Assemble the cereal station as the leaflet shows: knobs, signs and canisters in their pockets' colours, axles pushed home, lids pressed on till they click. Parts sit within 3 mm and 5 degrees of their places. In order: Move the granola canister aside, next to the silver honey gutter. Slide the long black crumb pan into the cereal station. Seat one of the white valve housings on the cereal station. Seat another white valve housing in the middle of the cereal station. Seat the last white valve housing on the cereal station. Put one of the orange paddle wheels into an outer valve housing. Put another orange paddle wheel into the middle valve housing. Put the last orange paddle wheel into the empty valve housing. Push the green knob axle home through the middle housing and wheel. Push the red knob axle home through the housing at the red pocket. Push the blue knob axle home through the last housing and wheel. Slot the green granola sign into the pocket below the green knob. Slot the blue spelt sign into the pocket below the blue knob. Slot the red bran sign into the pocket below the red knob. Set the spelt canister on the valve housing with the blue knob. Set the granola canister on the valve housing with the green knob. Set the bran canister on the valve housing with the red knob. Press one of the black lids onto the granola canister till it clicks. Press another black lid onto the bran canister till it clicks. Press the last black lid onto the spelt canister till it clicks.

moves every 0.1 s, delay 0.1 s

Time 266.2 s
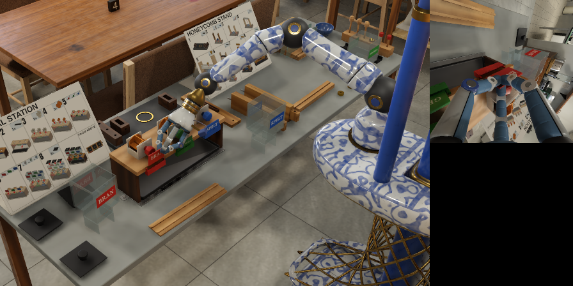C538 R463790602444567450429431487000t500493645i505502645m491505646e567711656

R501505500500500508500
R500505502497500506500
R499505503
R499505502
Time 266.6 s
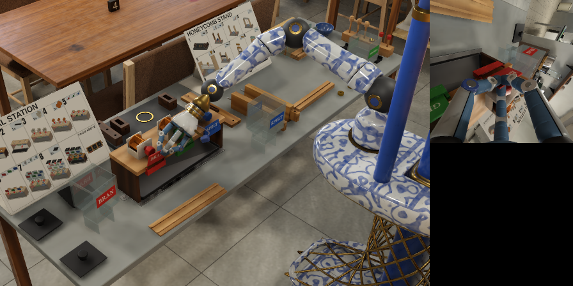C538 R463792602438560450436424488000t500493645i505502645m491505646e569716661

R499504501
R500504502
R501504502
R501503502
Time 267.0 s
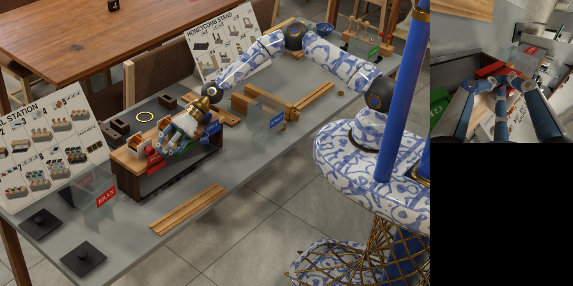C538 R462794603438560450436424488000t500493645i505502645m491505646e568718662

R501503501500500499500
R499503500499500497500
R498504500499500494500
R497504501498500492500
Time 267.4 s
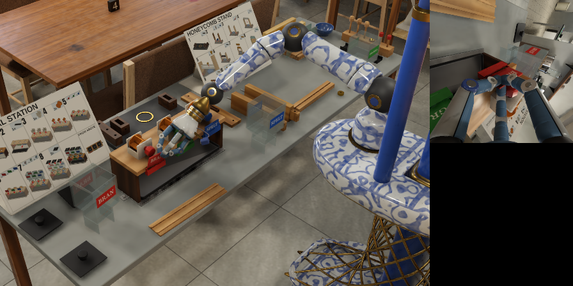C538 R462796603439561449434426489000t500493645i505502645m491505646e567719661

R496503501498500491500
R496504501498500492500
R498502500499500495500
hold
